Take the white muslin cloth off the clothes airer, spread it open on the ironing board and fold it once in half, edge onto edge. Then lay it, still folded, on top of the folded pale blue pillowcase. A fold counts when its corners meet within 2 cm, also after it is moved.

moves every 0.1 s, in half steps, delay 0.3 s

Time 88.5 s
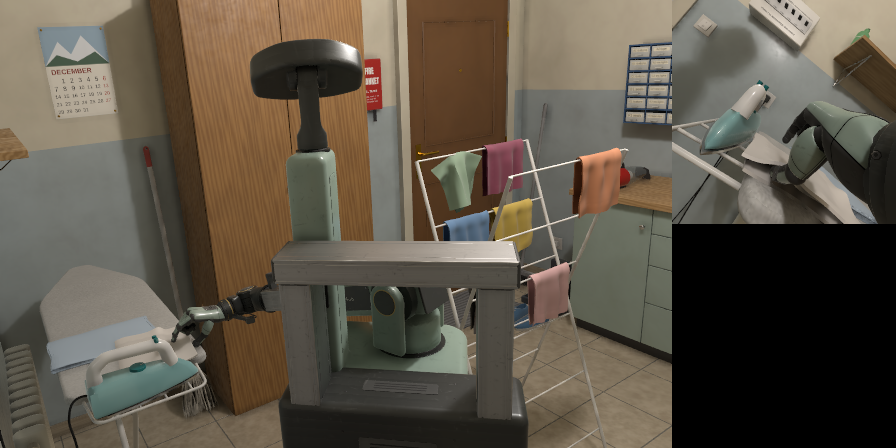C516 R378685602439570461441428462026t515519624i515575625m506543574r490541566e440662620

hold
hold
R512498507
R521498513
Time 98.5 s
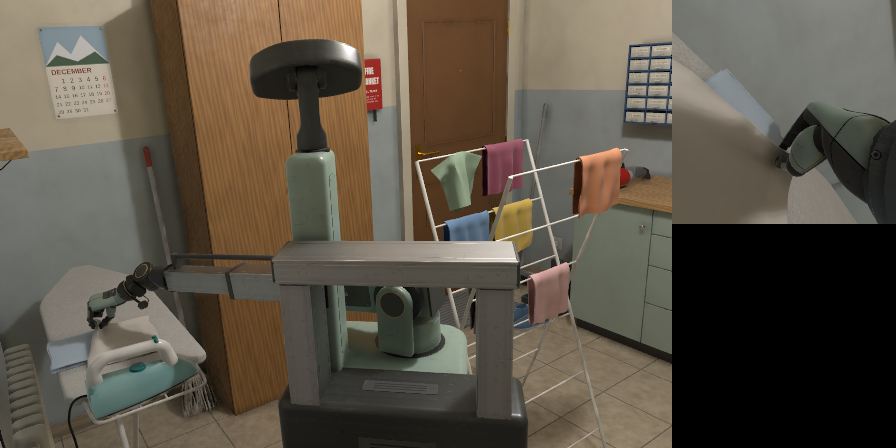C516 R301683636454586519415463461000t513535624i516555625m507545562r490543556e369645628

hold
R499498503501500502500
R501498502
hold
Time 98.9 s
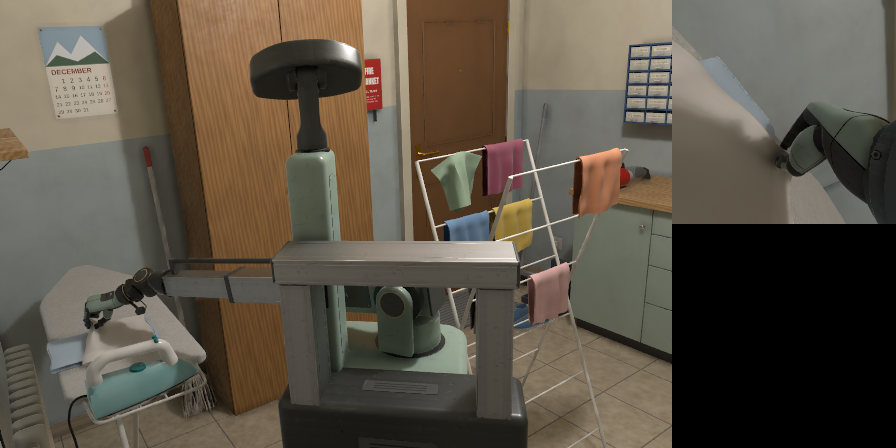C516 R297684639448583522418459461000t513535624i516555625m507545562r490543556e367649630

hold
hold
hold
hold
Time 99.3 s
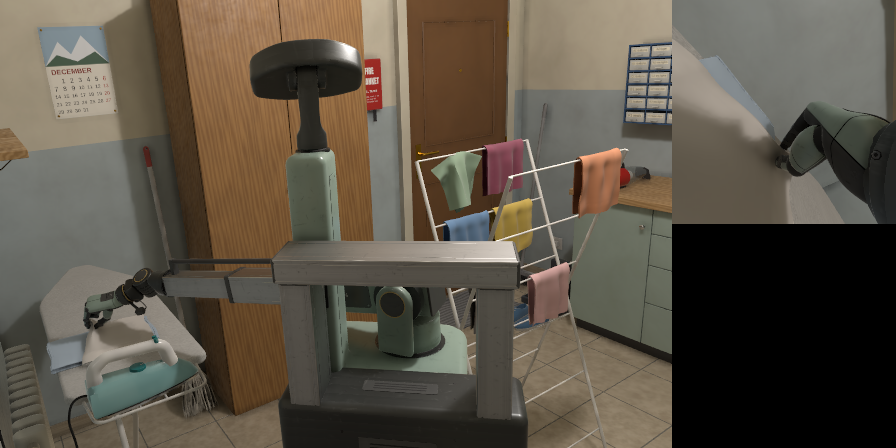C516 R296684639448582522418458461000t513535624i516555625m507545562r490543556e367649630

R494498502502500506500
R485496503503500512500
R481498504503502515500
R479500505503502515500
